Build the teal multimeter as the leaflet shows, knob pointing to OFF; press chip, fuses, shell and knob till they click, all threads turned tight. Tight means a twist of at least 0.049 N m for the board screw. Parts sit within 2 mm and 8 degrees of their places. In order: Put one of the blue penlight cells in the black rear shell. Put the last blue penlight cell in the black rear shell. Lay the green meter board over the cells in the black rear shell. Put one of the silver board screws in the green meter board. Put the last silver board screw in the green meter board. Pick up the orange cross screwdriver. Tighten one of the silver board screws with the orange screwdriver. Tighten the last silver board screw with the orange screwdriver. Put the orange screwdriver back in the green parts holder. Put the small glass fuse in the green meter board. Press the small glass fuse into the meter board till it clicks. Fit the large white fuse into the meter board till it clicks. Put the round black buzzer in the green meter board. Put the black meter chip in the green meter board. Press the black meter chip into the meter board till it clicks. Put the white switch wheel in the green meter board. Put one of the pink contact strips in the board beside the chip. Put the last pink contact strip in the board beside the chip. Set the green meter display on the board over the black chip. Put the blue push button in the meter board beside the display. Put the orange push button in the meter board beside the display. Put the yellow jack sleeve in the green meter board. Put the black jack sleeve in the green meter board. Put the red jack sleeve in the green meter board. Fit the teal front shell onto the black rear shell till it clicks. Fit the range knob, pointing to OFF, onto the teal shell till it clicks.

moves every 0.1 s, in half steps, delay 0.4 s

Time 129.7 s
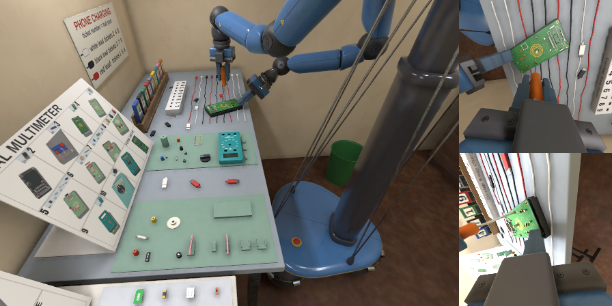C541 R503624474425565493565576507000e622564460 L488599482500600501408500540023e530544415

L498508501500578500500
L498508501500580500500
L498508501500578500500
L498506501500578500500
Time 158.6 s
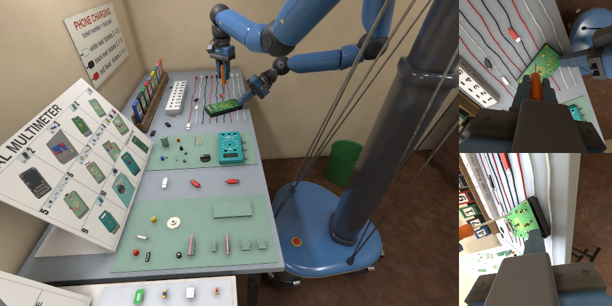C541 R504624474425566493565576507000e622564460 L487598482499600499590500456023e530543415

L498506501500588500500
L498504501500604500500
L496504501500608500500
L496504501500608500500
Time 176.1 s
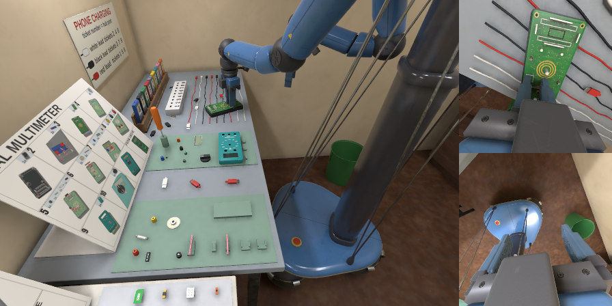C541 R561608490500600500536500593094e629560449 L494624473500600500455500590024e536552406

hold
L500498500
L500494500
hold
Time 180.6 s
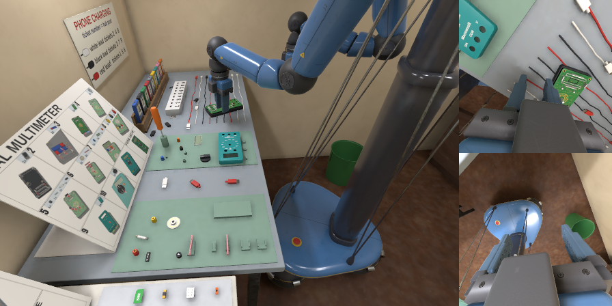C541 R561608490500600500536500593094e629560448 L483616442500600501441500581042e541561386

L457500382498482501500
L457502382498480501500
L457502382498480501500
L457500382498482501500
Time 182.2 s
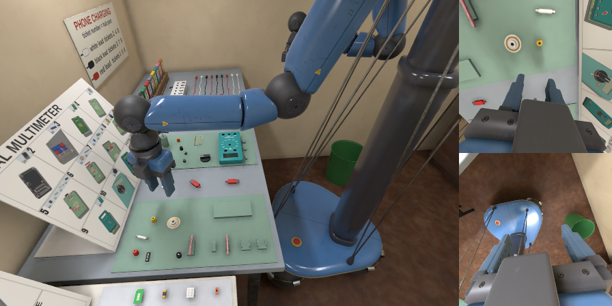C541 R561608490500600500536500593094e629560448 L447617340500600501407500536042e526558358

L488526472
L494514489
hold
hold
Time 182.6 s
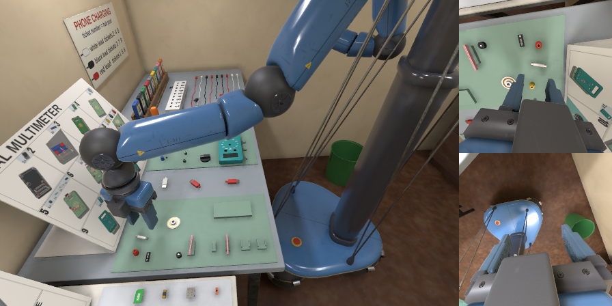C541 R561608490500600501536500593094e629560448 L440622321501600501403500525042e515551348

hold
L500504500
L500508500
L500512500
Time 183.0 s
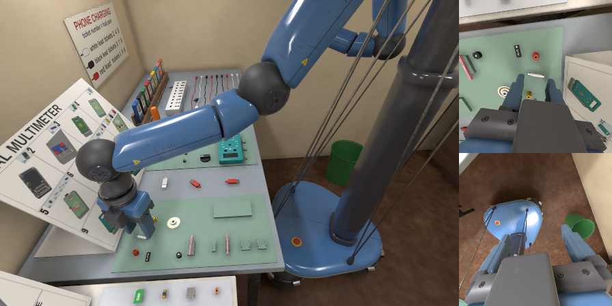C541 R561608490500600500536500593094e629560449 L439625318500600500403500525042e512548346

L500514500
L500512500
L500508500
hold
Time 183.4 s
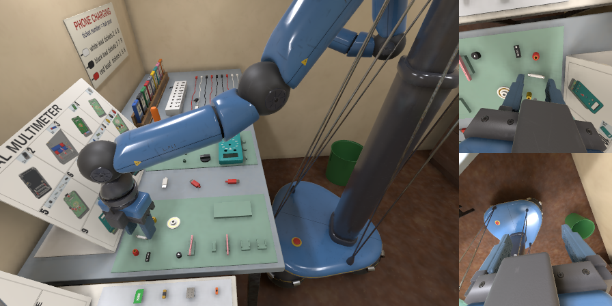C541 R561608490500600501536499593094e629560449 L439626318500600500403500525042e512548346

hold
L500498500500498500483
hold
L500500500
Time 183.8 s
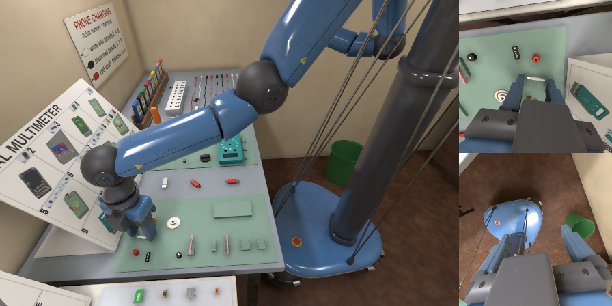C541 R561608490500600501536499593094e629560449 L439628319500600500403500525042e511548345

hold
hold
hold
hold
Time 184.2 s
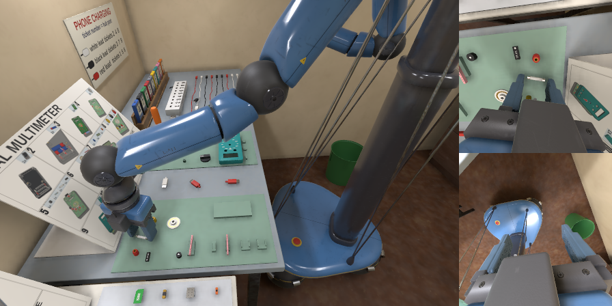C541 R561608490500600501536499593094e629560449 L439628319500600500403500524032e511548345

L500500500500500500490
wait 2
L501488502
L503472509500502500500
L512454528500506500500
L519444548500508500500
L528454575500510500500
L537472599502514499500
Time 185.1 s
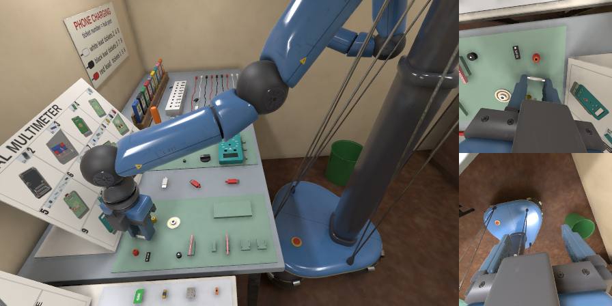C541 R561608490500600501536499593094e629560449 L439627319500600500403500524031e511548345

L541488613501518497500
L542498619499518498500
L543502623500518500500
L545500624502520499500
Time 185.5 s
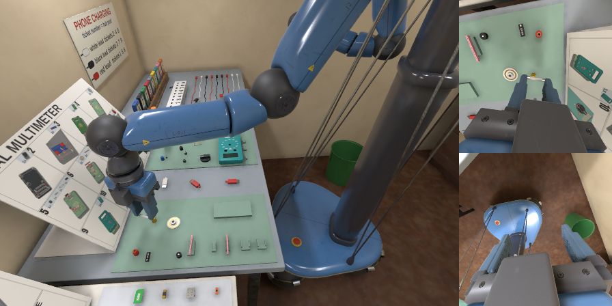C541 R561608490500600501536499593094e629560449 L444616332499600500405499531031e523556354

L545500622502520499500
L545502622502518499500
L545502622502518499500
L545500622502518499500
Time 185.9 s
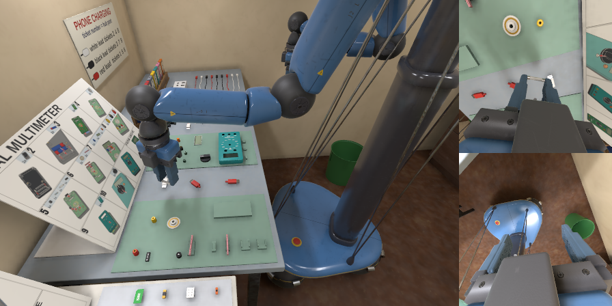C541 R561608490500600501536499593094e629560449 L452615355500600499409500542031e532561362

L545500622502518499500
L543500623502520499500
L545502624501520497500
L545502624501518497500
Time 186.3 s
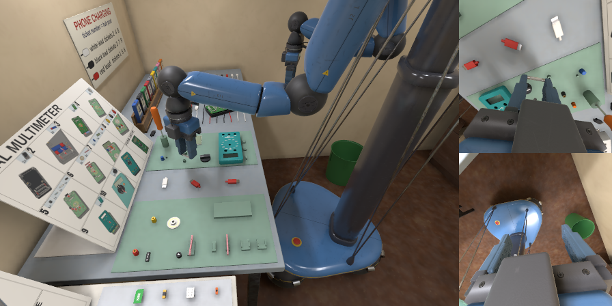C541 R561608490500600501536499593094e629560449 L463615385500600500417500556031e542564370

L543500623502518499500
L543500623502520499500
L545500624502520499500
L543498625502518499500
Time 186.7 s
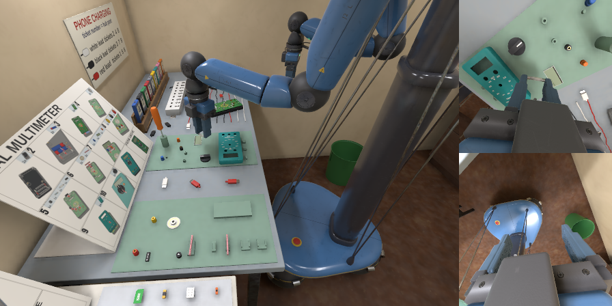C541 R561608490500600501536499593094e629560449 L473615412500600500426500568031e543563376

L543500623500518500500
L543500623500518500500
L543498623502518499500
L543500618502518499500
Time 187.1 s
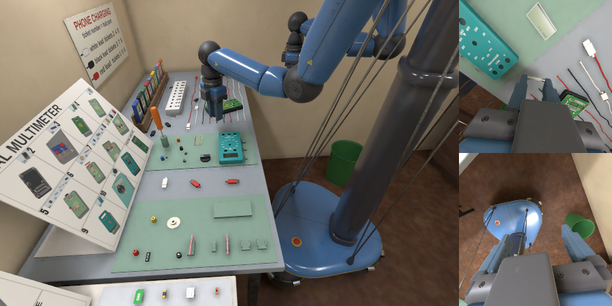C541 R561608490500600501536499593094e629560449 L481615435500600500436500576031e541562383

L537510601502516499500
L528518581502512499500
L519524555503508501500
L511524530503506501500
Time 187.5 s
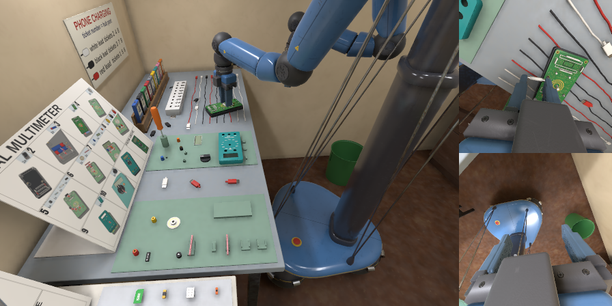C541 R561608490500600501536499593094e629560449 L491615462500600499447501584031e538556398

L505516513
hold
hold
hold
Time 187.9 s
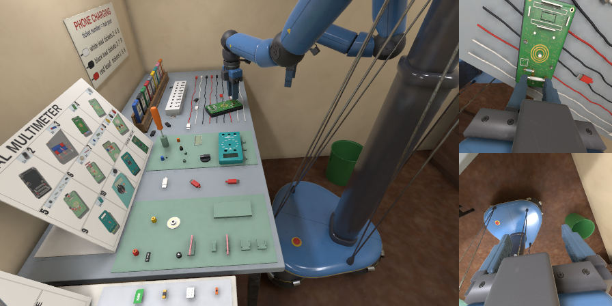C541 R561608490500600501536499593094e629560449 L497619480500600499455501589031e536549411

hold
hold
L500502500
L500506500
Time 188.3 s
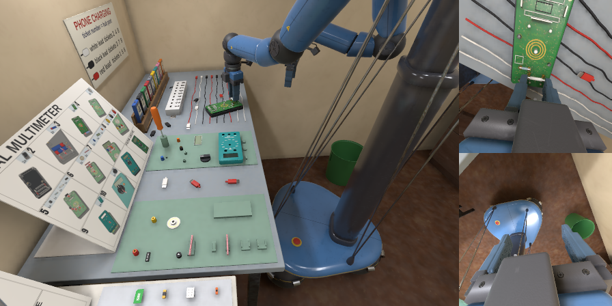C541 R561608490500600500536500593094e629560448 L498621481500600500456500590031e536548412

L500508500
L500506500
L500504500
L500504500
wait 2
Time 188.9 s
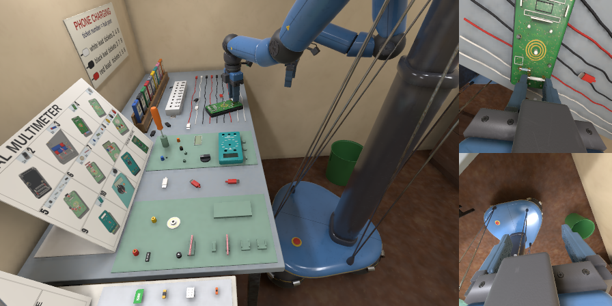C541 R561608490500600501536499593094e629560449 L498622481500600500456500590031e536547413

L500504500
L502508499
L502508499
L501510497
L501512497
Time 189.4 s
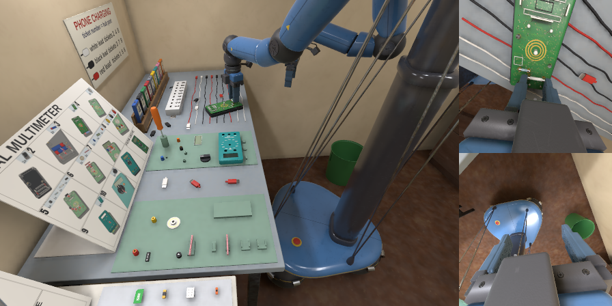C541 R561608490500600501536499593094e629560449 L498623481500600500456500590031e536547413

L501512497
hold
L502512499
hold
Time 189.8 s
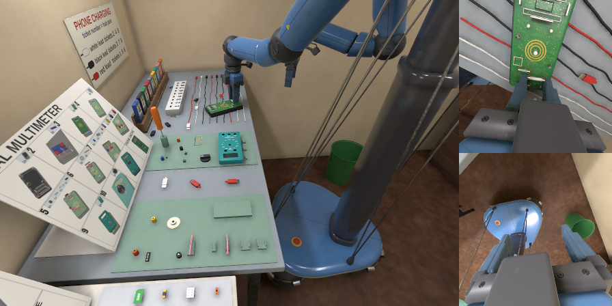C541 R561608490500600501536499593094e629560448 L498624481500600501456499590031e536547413

hold
L501506497
L501500497499500498510
L501500497499500498504
hold
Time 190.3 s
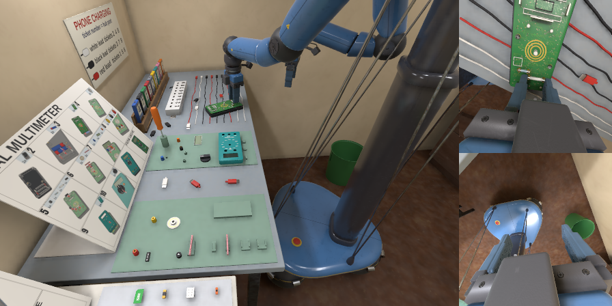C541 R561608490500600501536499593094e629560448 L498624481499600500456499590031e535547414

hold
L500498500
hold
hold
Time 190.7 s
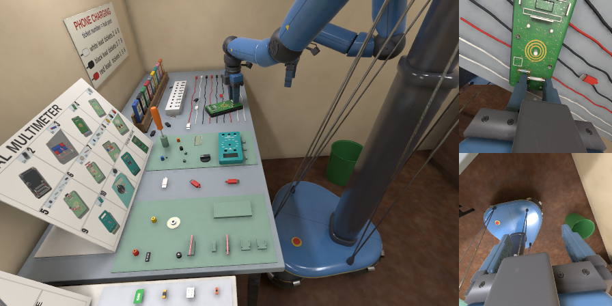C541 R561608490500600500536500593094e629560449 L498624481500600500456500590038e536547413

hold
hold
L499486496
L497472486500500500489
L494466464
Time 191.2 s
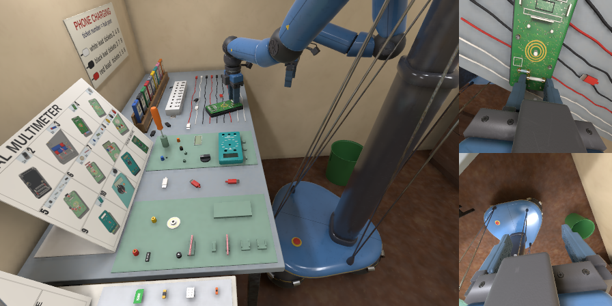C541 R561608490500600501536500593094e629560449 L498624481500600500456500590035e536547413

L490468440
L482478413
L478492389
L475500375
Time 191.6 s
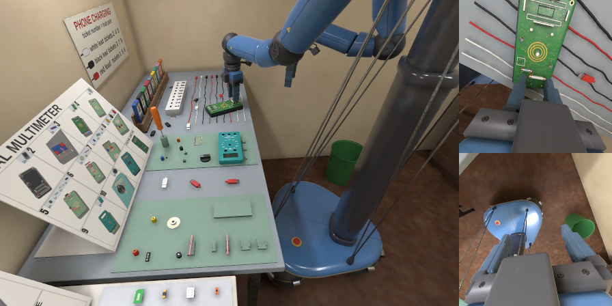C541 R561608490500600500536500593094e629560449 L497620479500600500456500590035e536549411

L473502369
L473502369
L475502369
L475502369
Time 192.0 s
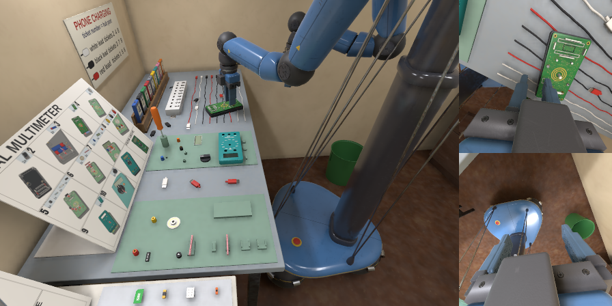C541 R561608490500600500536500593094e629560448 L492616455500600501456499590024e541559392

L473502368
L473502368
L475500367
L473500368
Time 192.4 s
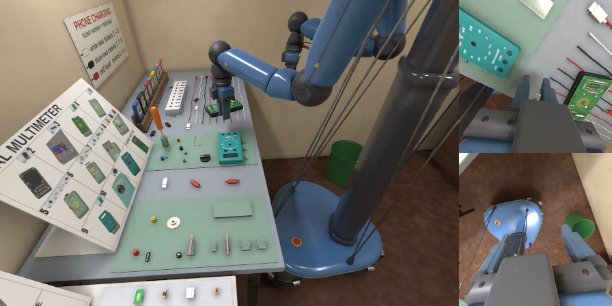C541 R561608490500600500536500593094e629560448 L487616426500600501456499590024e548564376

L473502368
L473502369
L473500369498502501500
L473500368
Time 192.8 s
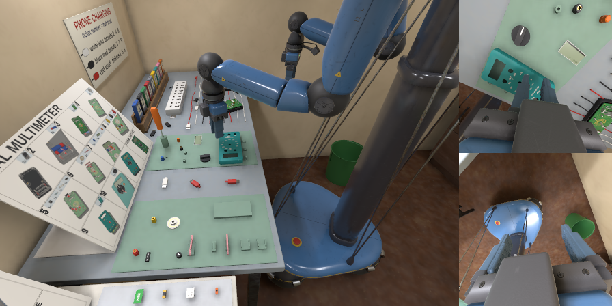C541 R561608490500600500536500593094e629560448 L481616398501600501456499590024e554566368

L473500368
L473500368
L473502368
L473500368
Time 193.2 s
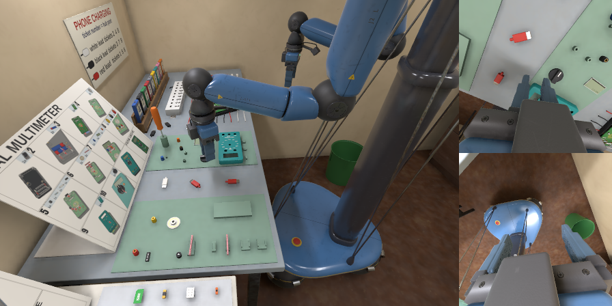C541 R561608490500600500536500593094e629560448 L476616373501600501457499590024e555566365

L473500368
L473500368
L475504373
L478518389
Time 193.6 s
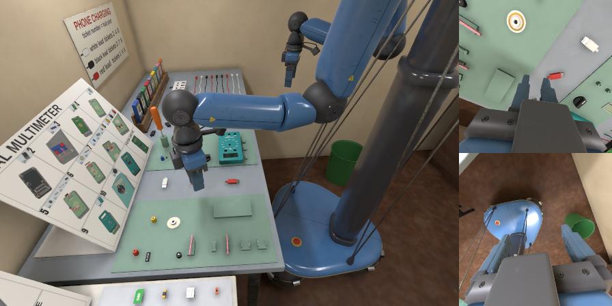C541 R561608490500600500536500593094e629560448 L470616344500600501457499590024e549565362

L484532410
L487534439
L492528465
L497516484
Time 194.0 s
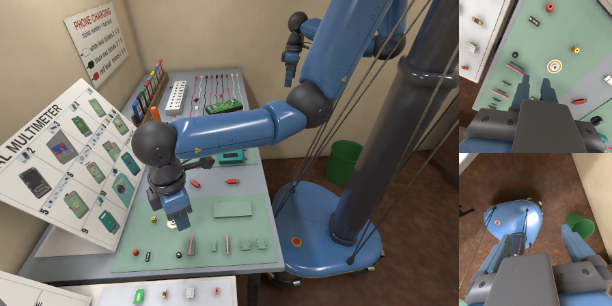C541 R561608490500600500536500593094e629560448 L465617316500600501457499590024e537562353

hold
hold
hold
L500504500
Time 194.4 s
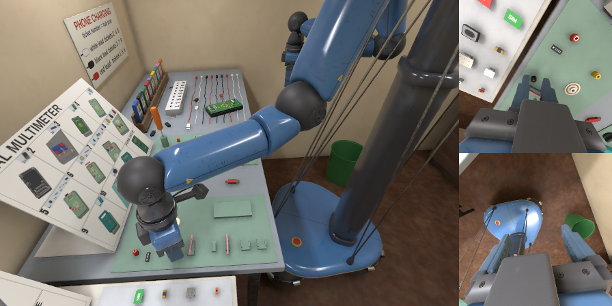C541 R561608490500600501536499593094e629560448 L462624305501600501457500590024e530558345

L500508500
L500514500
L500518500
L500514500
L500508500
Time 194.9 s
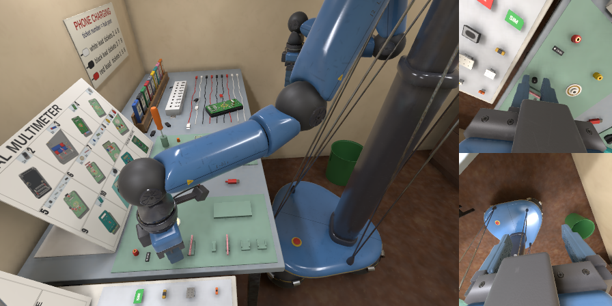C541 R561608490500600501536499593094e629560449 L462625305500600500457500590024e530558345

hold
hold
L500500500500500500485
hold
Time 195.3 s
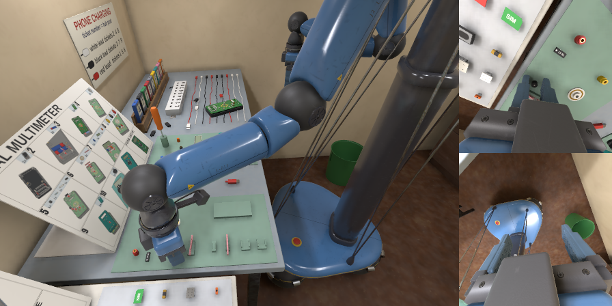C541 R561608490500600501536499593094e629560449 L462628305500600500457500590024e530558345

hold
hold
hold
hold
L500500500500500500497
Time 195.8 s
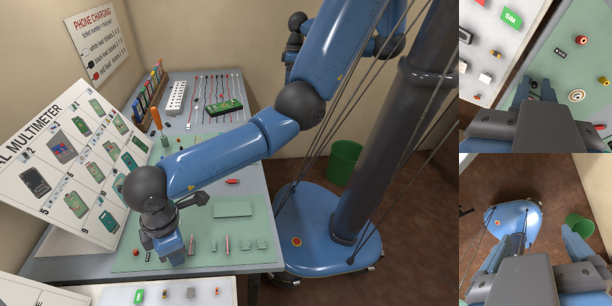C541 R561608490500600501536499593094e629560449 L462628305501600500457500590011e530558345

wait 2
L501488502
L503474508
L507456525
L510444547
L514452576
L519470597
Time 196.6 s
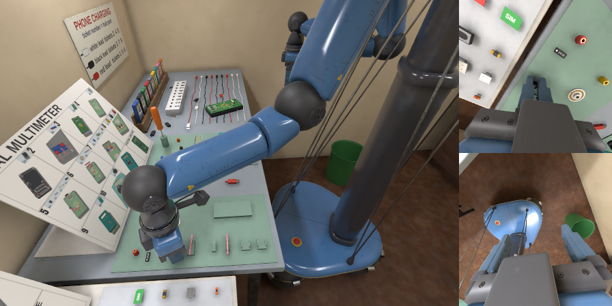C541 R561608490500600501536499593094e629560449 L462627305500600500457500590011e530558345

L522486613
L523496621
L523502626
L525502625
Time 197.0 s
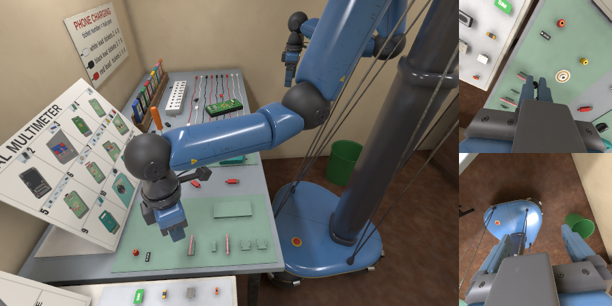C541 R561608490500600501536499593094e629560449 L465616318500600500457500590011e538562353

L524502623
L525502625
L525500625
L523500626
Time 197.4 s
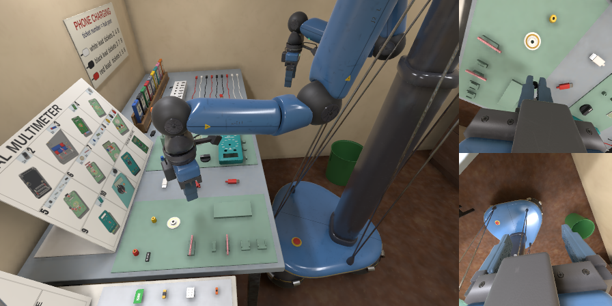C541 R561608490500600501536499593094e629560449 L469615341500600500457500590011e546565360

L523502626
L525502625
L525500625
L523500626
